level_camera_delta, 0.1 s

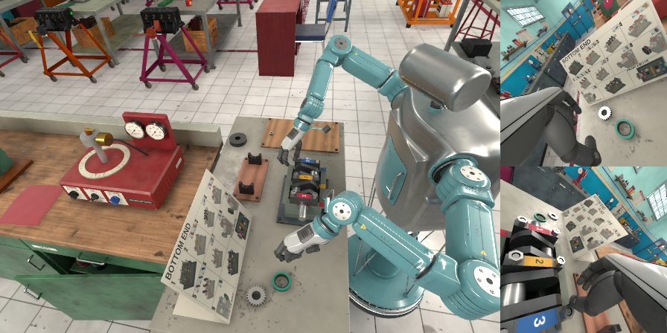R 102 790 834, 0 100 0, -84 0 -55, 23, tips 19 30 124, 24 68 125, 6 68 125. L 75 736 392, 0 100 0, 97 0 26, 31, tips 16 -15 108, 16 -79 109, 6 -44 74. Base. Camera 938, -5 70 71, 100 7 0

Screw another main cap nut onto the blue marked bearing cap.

R507501515500500500502t496498500i500500500m500500500 L500499501500500500499t500500500i500500500 B500500500
